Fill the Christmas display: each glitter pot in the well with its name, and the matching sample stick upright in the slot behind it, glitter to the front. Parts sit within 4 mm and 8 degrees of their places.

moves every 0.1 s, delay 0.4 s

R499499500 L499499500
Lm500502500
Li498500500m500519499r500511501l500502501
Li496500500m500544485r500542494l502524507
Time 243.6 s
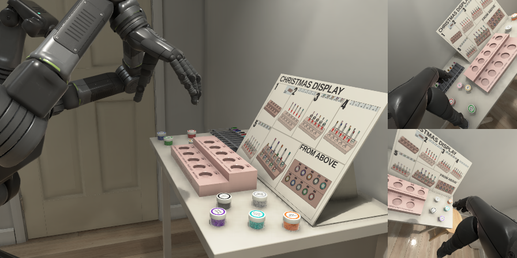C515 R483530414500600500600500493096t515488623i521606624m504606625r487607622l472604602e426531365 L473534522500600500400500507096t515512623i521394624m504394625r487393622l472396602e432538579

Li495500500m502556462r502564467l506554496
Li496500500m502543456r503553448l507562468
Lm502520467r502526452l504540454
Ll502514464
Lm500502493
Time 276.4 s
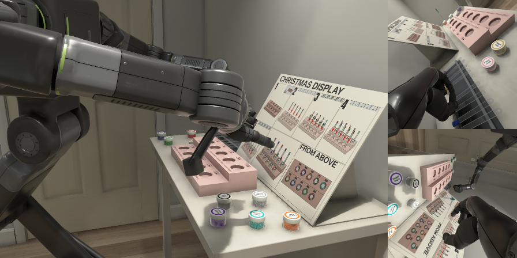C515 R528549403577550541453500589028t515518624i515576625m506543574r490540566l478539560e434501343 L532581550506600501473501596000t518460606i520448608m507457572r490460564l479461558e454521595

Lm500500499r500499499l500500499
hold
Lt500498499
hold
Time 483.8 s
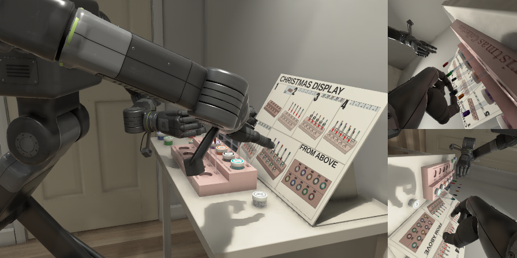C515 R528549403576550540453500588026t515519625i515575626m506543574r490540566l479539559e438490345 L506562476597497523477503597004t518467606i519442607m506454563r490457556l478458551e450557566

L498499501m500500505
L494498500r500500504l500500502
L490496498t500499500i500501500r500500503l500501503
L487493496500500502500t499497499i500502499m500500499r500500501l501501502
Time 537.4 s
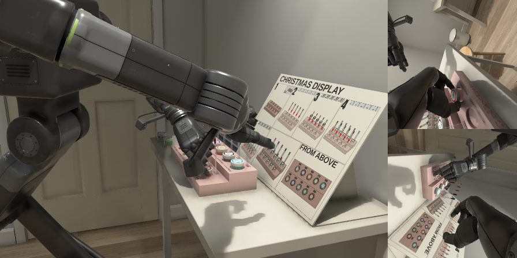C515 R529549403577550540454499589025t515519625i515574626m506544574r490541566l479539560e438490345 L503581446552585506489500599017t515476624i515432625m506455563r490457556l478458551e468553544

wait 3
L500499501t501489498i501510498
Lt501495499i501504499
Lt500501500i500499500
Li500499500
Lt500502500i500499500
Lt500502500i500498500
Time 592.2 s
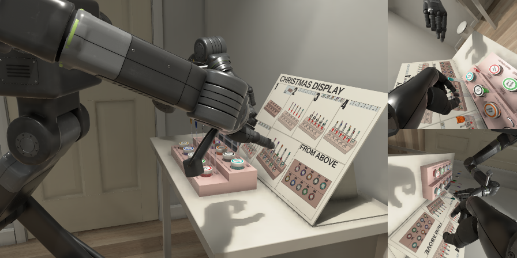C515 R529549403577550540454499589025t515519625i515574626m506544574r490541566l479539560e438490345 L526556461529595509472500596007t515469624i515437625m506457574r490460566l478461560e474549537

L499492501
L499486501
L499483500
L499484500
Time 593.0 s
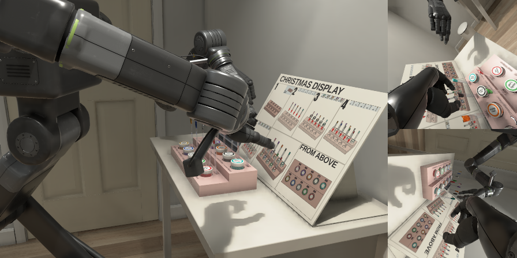C515 R529549403577550540454499589025t515519625i515574626m506544574r490541566l479539560e438490345 L526550461529595508472500596015t515474624i515433625m506456574r490460566l478461560e477547536

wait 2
L500497497i500499500
L502495491
L505496482
L507499475
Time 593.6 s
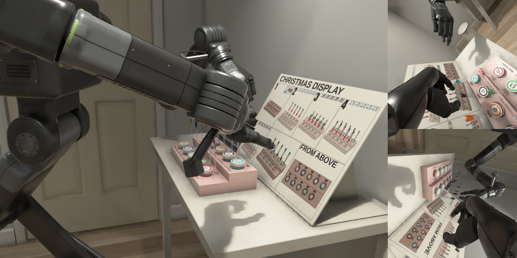C515 R529549403577550540454499589025t515519625i515574626m506544574r490541566l479539560e438490345 L526548461529595508472500596015t515474624i515433625m506456574r490460566l478461560e478546535

L506506476
L504511482
L502515491
L500515498e496504503
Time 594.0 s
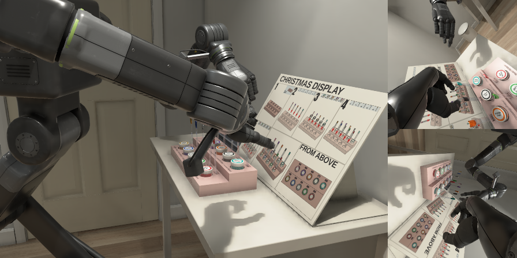C515 R529549403577550540454499589025t515519625i515574626m506544574r490541566l479539560e438490345 L527547457528595509472500596015t515474624i515432625m506456574r490460566l478461560e479545532

L499512502
L499507502
L499503501
hold
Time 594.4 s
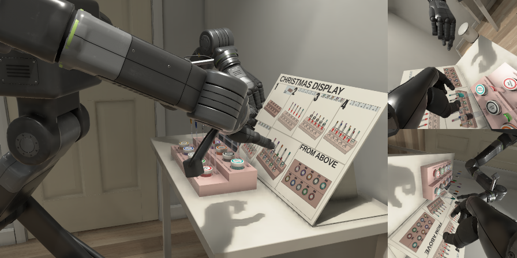C515 R529549403577550540454499589025t515519625i515574626m506544574r490541566l479539560e438490345 L530552448528596509472500596015t515474624i515432625m506456574r490460566l478461560e479545526

hold
hold
Li500501500
Lt500498500i500502500m500500499r500500498l501500499
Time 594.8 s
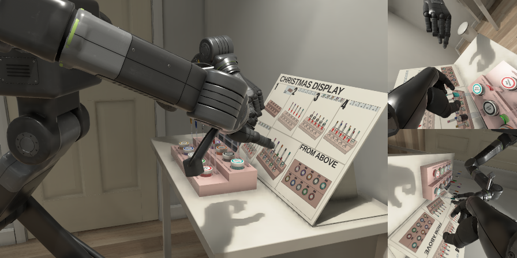C515 R529549403577550540454499589025t515519625i515574626m506544574r490541566l479539560e438490345 L530556449528595509472500596015t515474624i515432625m506456574r490460566l478461560e478546527

L499499502t500499500m499500500r500500499l501500500
Lt500496500i500504500r500499500
Li500504500m500500501r500500501
hold
Lm501500500
Lt500499500i500502499m500500498r500500498l500500498
Lt500501500i500501500m499500500r500500499l500501500
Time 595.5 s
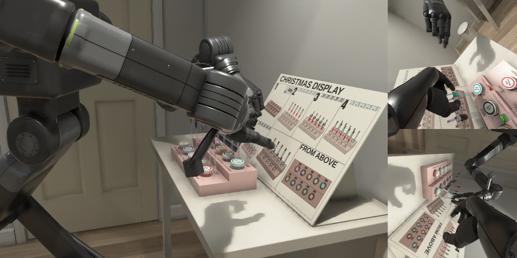C515 R529549403577550540454499589025t515519625i515574626m506544574r490541566l479539560e438490345 L529556449529595509472500596011t515472624i516435625m506457574r490460566l479461560e478546528

Lt500499500i500502500m500500499r500500499l500500499
Li500500501m500500501r500500501l500500501
L499499502i500501500
Lt500498500i500502500m500500499r500500499l500500499
L499499501t500501500i500501499m500500501r500500501l500500501
L500499498t500498500i500503499m500500499r500500499l500500499
L501499496t500499500m500500498r500500499l500500499
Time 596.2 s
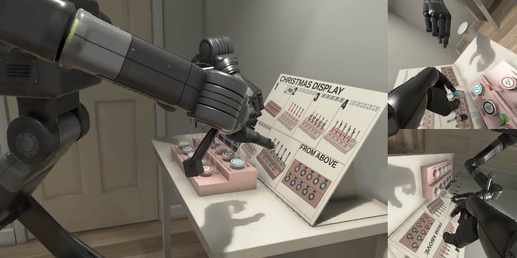C515 R529549403577550540454499589025t515519625i515574626m506544574r490541566l479539560e438490345 L530556449529595509472500596007t515470624i516439626m506457574r490460565l479461559e478546528

L501498495t500498500r500500498l500500498
L501498495m500500498r500499498
L501499496i500498501m500500502r500500502l501500501
L500500498t500498500i500499500m500500501r500500501l501500501
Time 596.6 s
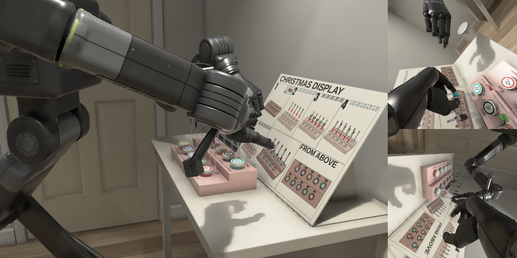C515 R529549403577550540454499589025t515519625i515574626m506544574r490541566l479539560e438490345 L530556448528595509472500596005t515469624i516441625m506457574r490460565l479461559e478546527

L499499499i500501500m499500500r499500500l501500500
Lm500500498r500500498l500500499
Lt500501500i500499500m500500499r500500499
L499499502t500503500i500496500m500500501r500500501l500500501
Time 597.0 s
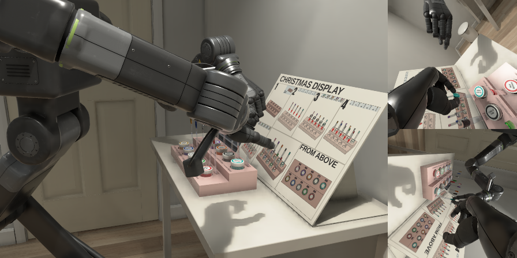C515 R529549403577550540454499589025t515519625i515574626m506544574r490541566l479539560e438490345 L531556446528595509472500596004t515468624i516441625m506457572r490460565l479461558e479545525

Lt500505500i499494500m500500502r500500502l500500502
Lm500500502r500500502
Lm500500502
L499498501t500503500i500496500m500500501
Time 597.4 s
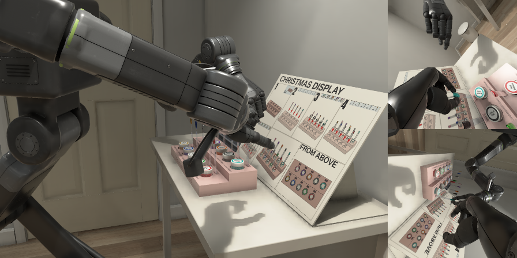C515 R529549403577550540454499589025t515519625i515574626m506544574r490541566l479539560e438490345 L530556446529595509472500596004t515467624i516441625m506456571r490460564l479461558e479545525

L499495501
L499491501
L499486501
L499483501
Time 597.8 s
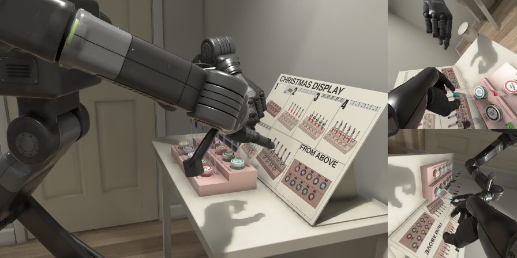C515 R529549403577550540454499589025t515519625i515574626m506544574r490541566l479539560e438490345 L530556446528595509472500596011t515472624i515435625m506456574r490460566l479461560e479545525

L500484501
L500489501
L500493501
hold
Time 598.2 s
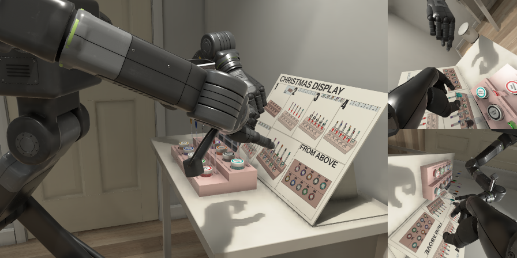C515 R529549403577550540454499589025t515519625i515574626m506544574r490541566l479539560e438490345 L530551446529595508472500596014t515474624i515433625m506456574r490460566l479461560e480543524

hold
hold
L498496504
L498492507
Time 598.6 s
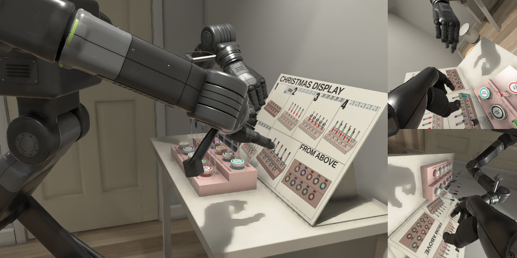C515 R529549403577550540454499589025t515519625i515574626m506544574r490541566l479539560e438490345 L531548446529595508472500596014t515474624i515433625m506456574r490460566l479461560e481542523

L497487516
L495485526
L493488538500500499500
L491492547
L491497553500500499500
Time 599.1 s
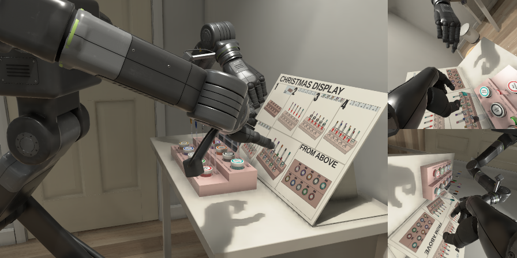C515 R529549403577550540454499589025t515519625i515574626m506544574r490541566l479539560e438490345 L530545449529595508472500596014t515474624i515433625m506456574r490460566l479461560e482541525

L490500554501500499500
L490502554501500499500
L490503554501500499500
L491504555501500499500
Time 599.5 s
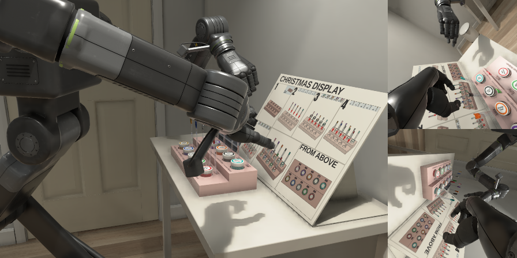C515 R529549403577550540454499589025t515519625i515574626m506544574r490541566l479539560e438490345 L527542464530595508472501596014t515474624i515433625m506456574r490460566l479461560e480543535

L491504554500500499500
L491505554500500499500
L490505554501500499500
L490505555501500499500
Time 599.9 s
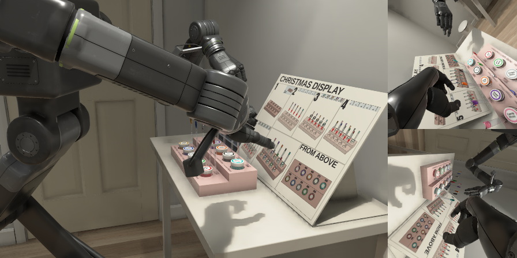C515 R529549403577550540454499589025t515519625i515574626m506544574r490541566l479539560e438490345 L523543486532594509472500596014t515474624i515433625m506456574r490460566l479461560e473546553

L490506554501500499500
L490507554501500499500
L490508553501500499500
L491510551501500499500
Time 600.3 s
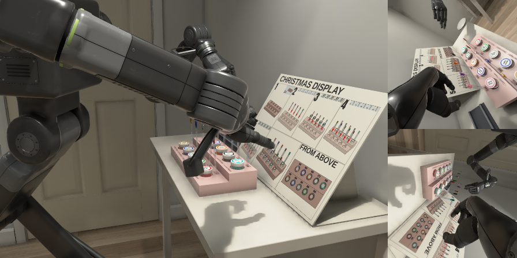C515 R529549403577550540454499589025t515519625i515574626m506544574r490541566l479539560e438490345 L519546511534594509472500596014t515474624i515433625m506456574r490460566l479461560e457546575

L492513548501500499500
L493517541
L494519532500500499500
L496516520
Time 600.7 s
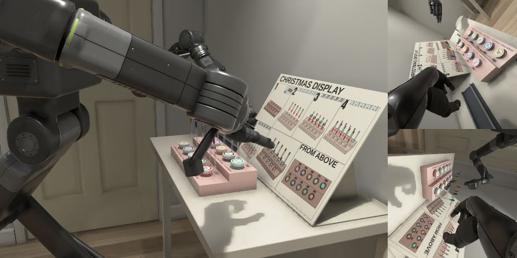C515 R529549403577550540454499589025t515519625i515574626m506544574r490541566l479539560e438490345 L515549533536593510472500596014t515474624i515433625m506456574r490460566l479461560e440543589

L498512511
L500506503
L500502501501499500500
hold
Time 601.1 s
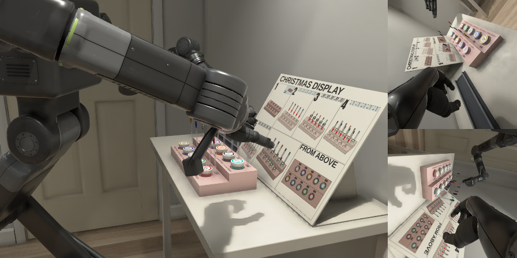C515 R528549403577550540454499589025t515519625i515574626m506544574r490541566l479539560e438490345 L513556546537592510472501596014t515474624i515433625m506456574r490460566l479461560e429543592

hold
hold
hold
hold
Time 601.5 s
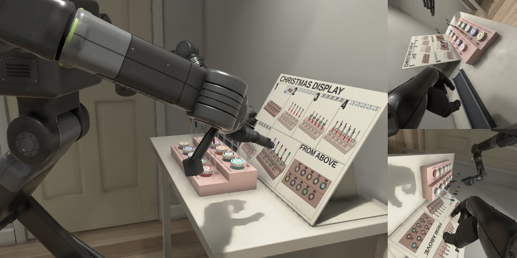C515 R529549403577550540454499589025t515519625i515574626m506544574r490541566l479539560e438490345 L513558548537592511472500596014t515474624i515433625m506456574r490460566l479461560e426544592

L500500498
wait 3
R499494502500500501500t500504500i500496500 L500499500
R498489505499501502500t500503500i500497500
R495484513498502503500t501508499i501493499m500500499r500500498l500501499
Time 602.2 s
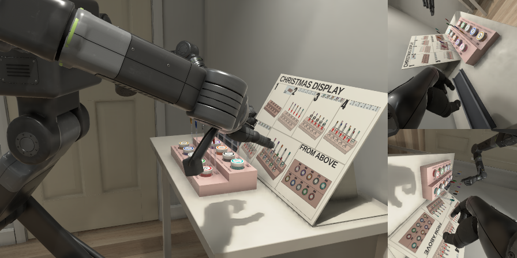C515 R529549403577550540454499589025t515519625i515574626m506544574r490541566l479539560e438490345 L513558547537592511472500596014t515474624i515433625m506456574r490460566l479461560e426544592

R491483522498503505500t500503500i500497500m500500501r500499500l500501500
R486486534498504506500t500504499i500495499m499500500r500500499
R482493543497504508500t499500500i499500500m500500501r500500501l500500501
R479498551496505509500t500503499i500497499
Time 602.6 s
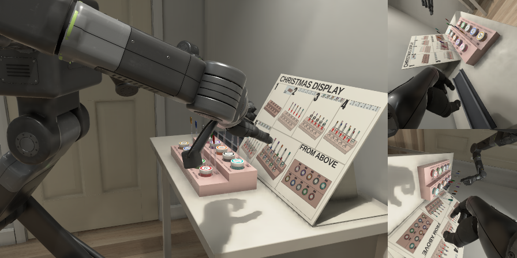C515 R528546405576552538455499589020t515523624i515571625m506544574r490541566l479539559e437487344 L513558547537592511472500596014t515474624i515433625m506456574r490460566l479461560e426544592

R478502554496505509500t500499500i500501500
R478505553497505509500
R479508551497505509500t500498501
R482514545497505508500
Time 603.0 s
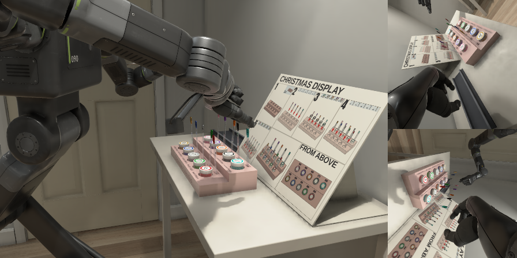C515 R521543422572562531461499592015t515526624i515568625m506543574r490540566l479539560e439479347 L513558547537592511472500596014t515474624i515433625m506456574r490460566l479461560e426544592

R485519537497504507500
R489523525498503506500
R494524514498502504500
R497522505499501502500
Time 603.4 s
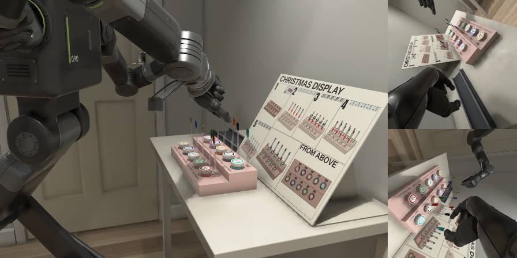C515 R512547443566572522468499595016t515525624i515568625m506544574r490540566l479539560e451469357 L513558548537592511472500596014t515474624i515433625m506456574r490460566l479461560e426544592

R498519501
R499514499
R500509499
R500504499
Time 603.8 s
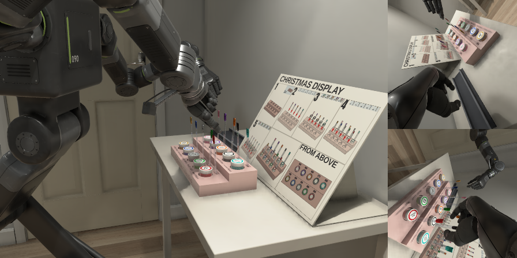C515 R509557450562577518472500596016t515525625i515569625m506544574r490540566l479539560e459471364 L513558548537592511472500596014t515474624i515433625m506456574r490460566l479461560e426544592

hold
hold
hold
hold
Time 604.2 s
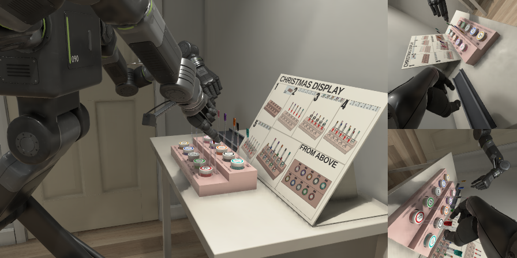C515 R509561450562576518472500596016t515525625i515568625m506544574r490540566l479539560e460475364 L513558548537592511472500596014t515474624i515433625m506456574r490460566l479461560e426544592

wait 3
Rt500503500i500497501
Rt500504499i500499500m500500499r500500499l500500499
Rt500503500m499500500r499500500l501500500
R499499500t500504500i500495500
Rt500502500i500497500m500500499r500500499l500500499
Rt500501500i499500500m501500500r501500500l500499500
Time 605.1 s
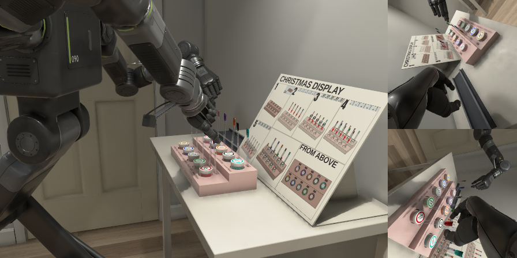C515 R509561450562576518472500596014t515527624i515567626m506544574r490540566l479539560e460475364 L513558548537592511472500596014t515474624i515433625m506456574r490460566l479461560e426544592

Ri500499500
Rt500502499i500497499m500500499r500500499l500500499
Rt500501500i500499500m499500501r499500500l500501500
Rt500501500i500499500
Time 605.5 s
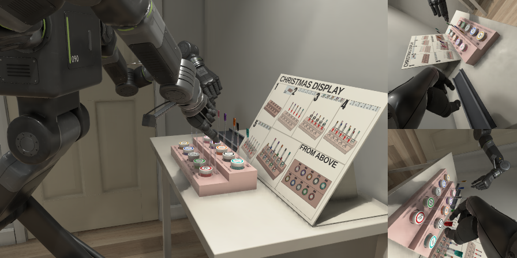C515 R509561450562576518472500596010t515530624i515565625m506544573r490540566l479539559e460475364 L513558548537592511472500596014t515474624i515433625m506456574r490460566l479461560e426544592

Rt500501500i500499500m500500499r500500499l500500499
Rt500501500i500499500m500500501r500500501l500500501
Rt500502500i500498500m501500500l501500500
Rm500500499r500500499l501500499
Rt500499500i499500500m500501500r500500501l501500500
Rt500502499i500498499m500500499r500500499l500500499
R500499497t499500500i500499500m500500501r500500501l500500501
R501499494t500502500i500498500m500499500r500500499l500500499
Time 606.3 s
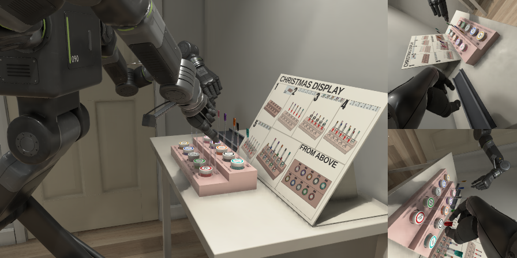C515 R509561450562576518472500596005t515532624i516562625m506544573r490540565l479539559e460475364 L513558548537592511472500596014t515474624i515433625m506456574r490460566l479461560e426544592

R502499493m500500499r500500498
R501499493t500502500m500500498l500500498
R501499494t500499500i500501500m500500501r500500501l500500501
hold
R500499498
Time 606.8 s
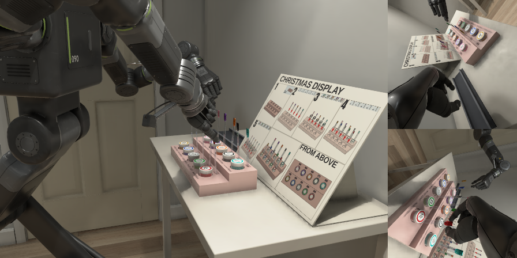C515 R509561449562576518472500596004t515533624i516560625m506543574r490540565l479539559e460475363 L513558548537592511472500596014t515474624i515433625m506456574r490460566l479461560e426544592

Rt500496500i499504500
Rt500495500i499505500
hold
hold
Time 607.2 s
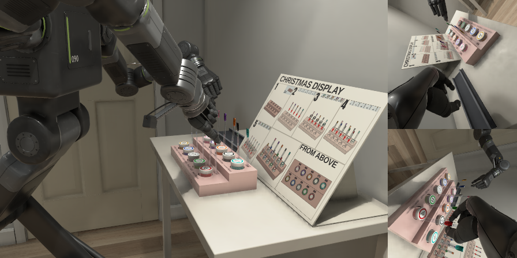C515 R510561447562576518472500596005t515533624i516561625m507543574r490540566l479539559e459475362 L513558548537592511472500596014t515474624i515433625m506456574r490460566l479461560e426544592

Rt500497500i500503500
R499496500
R499492499
R500487499
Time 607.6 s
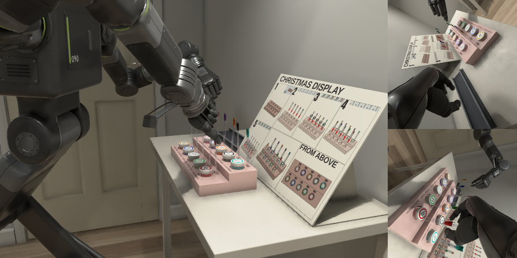C515 R510561447562576518472500596011t515528624i515565625m507543574r490540566l479539559e459475362 L513558548537592511472500596014t515474624i515433625m506456574r490460566l479461560e426544592

R500483499
R499485500
R500489500
R500494499
hold
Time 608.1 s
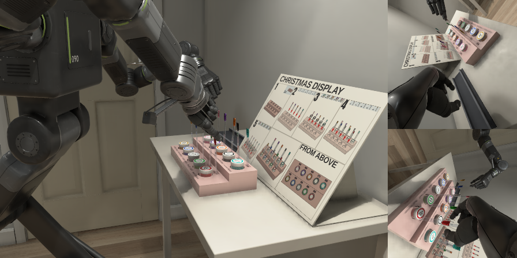C515 R510558447562576518472500596015t515526624i515568625m507543574r490540566l479539559e458473362 L513558548537592511472500596014t515474624i515433625m506456574r490460566l479461560e426544592

hold
hold
R500502499
R500504498500501500500
